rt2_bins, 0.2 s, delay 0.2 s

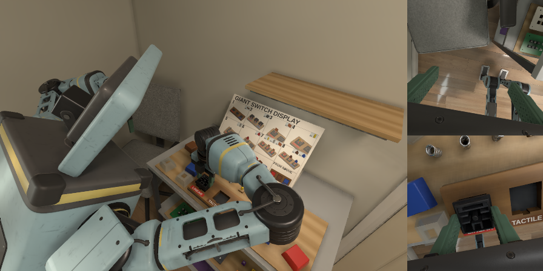R 443 -171 67, 0 0 -100, 0 -100 0, 49. L 383 309 122, 0 0 -100, 0 -100 0, 110. Base. Camera 58 -479 658, 61 52 -60, 67 -74 5

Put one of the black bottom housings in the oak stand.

0 128 128 124 128 128 128 150 128 128 128 128 128 128 0 128 128 128
